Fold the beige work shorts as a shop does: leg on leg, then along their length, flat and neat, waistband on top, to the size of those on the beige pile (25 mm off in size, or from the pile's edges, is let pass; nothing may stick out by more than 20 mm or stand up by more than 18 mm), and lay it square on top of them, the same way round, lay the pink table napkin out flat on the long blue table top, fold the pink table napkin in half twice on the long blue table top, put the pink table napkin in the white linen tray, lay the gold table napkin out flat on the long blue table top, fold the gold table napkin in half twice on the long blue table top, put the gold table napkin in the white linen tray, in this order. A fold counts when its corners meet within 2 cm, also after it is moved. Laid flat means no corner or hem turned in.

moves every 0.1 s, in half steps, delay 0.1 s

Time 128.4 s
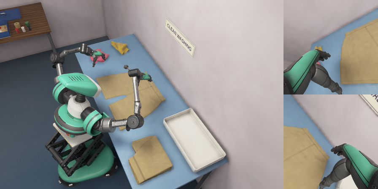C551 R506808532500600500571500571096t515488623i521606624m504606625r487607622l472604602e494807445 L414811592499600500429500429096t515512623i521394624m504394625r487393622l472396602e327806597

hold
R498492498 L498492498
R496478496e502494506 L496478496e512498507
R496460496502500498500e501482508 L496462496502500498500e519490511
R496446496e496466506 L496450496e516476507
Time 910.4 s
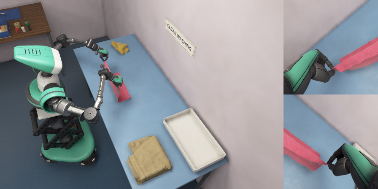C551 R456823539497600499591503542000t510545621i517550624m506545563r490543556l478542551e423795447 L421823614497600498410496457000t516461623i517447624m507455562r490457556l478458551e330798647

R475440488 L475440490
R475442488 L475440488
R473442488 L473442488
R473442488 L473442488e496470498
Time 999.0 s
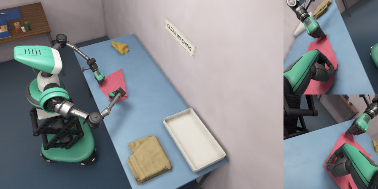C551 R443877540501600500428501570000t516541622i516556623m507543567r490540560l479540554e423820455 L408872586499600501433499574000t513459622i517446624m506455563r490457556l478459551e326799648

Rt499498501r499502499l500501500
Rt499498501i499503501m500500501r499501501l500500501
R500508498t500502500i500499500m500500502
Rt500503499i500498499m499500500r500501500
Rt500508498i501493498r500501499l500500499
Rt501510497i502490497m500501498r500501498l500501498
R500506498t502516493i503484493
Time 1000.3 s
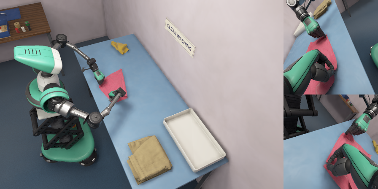C551 R443876540501600500428501570000t516542622i516555624m506545563r490543556l478542551e423820454 L408872586499600501433499574000t513459622i517446624m506455563r490457556l478459551e326799648

hold
hold
Rm500500499
R502506498
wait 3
R502496500
R502492498
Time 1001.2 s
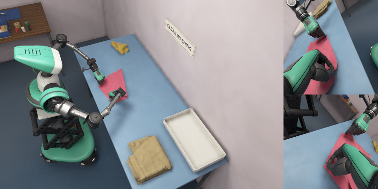C551 R443876540501600499428501570000t516542622i516555624m506545562r490543556l478542551e423820455 L408872586499600501433499574000t513459622i517446624m506455563r490457556l478459551e326799648

R500486500
R500484500
R500482500
R500482500
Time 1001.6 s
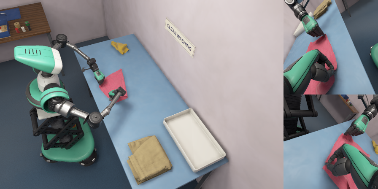C551 R444874540501600499428501570000t516542622i516555624m506545562r490543556l478542551e423819454 L408872586499600501433499574000t513459622i517446624m506455563r490457556l478459551e326799648

R498488500
hold
hold
hold
R502492500500504500500 L500490502
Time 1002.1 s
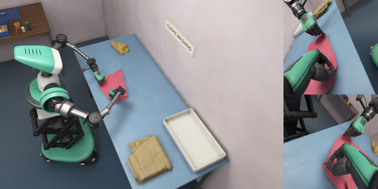C551 R443872540501600499428501570000t516542622i516555624m506545562r490543556l478542551e423818454 L408872586499600501433499574000t513459622i517446624m506455563r490457556l478459551e326799648

R502482500500508500500 L500482506
R504470502500512500500 L503468510500502498500
R504462502500516500500 L503460514500504498500
R504450502500518502500 L503450516500504500500
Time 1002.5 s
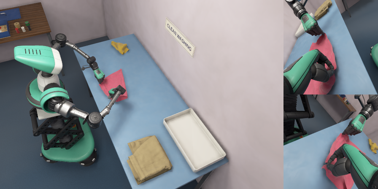C551 R444868540501600499433501574000t516542622i516555624m506545562r490543556l478542551e423817453 L408867587500600500434500575000t513459622i517446624m506455563r490457556l478459551e325798648

R502444500500520502500 L505444518500504500500
R502442500500520500500 L505440516500504500500
R502442500502520500500e499474482 L503440514500504500500
R500440502502518500500 L503440514500504500500e492480501
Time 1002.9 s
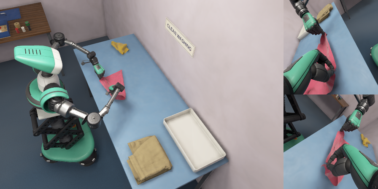C551 R445856541500600499444501583000t516542622i516555624m506545562r490543556l478542551e423814450 L409856591500600500436500577000t513458622i517446624m506455563r490457556l478459551e322796648

R500440500500516500500 L503440514500504500500e492480501
R498440498500512500500 L505438512500504500500e500482498
R496438498500508500500 L505438510500506500500e502484498
R496438498500506500500 L503440510500506500500e502486498
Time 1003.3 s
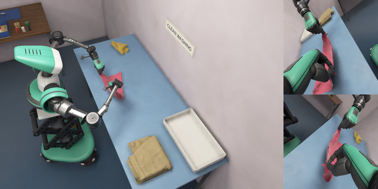C551 R445845541500600500453500588000t516542622i516555624m506545562r490543556l478542551e423809447 L410845593501600500438500579000t513458622i517446624m506455563r490457556l478459551e321792648

R496440500500506502500 L503440510500506500500e502484498
R494440498 L503440510498506500500e502484498
R492440499500504500500 L503438510500506502500e508480495
R492438499500506500500 L503438508500504502500
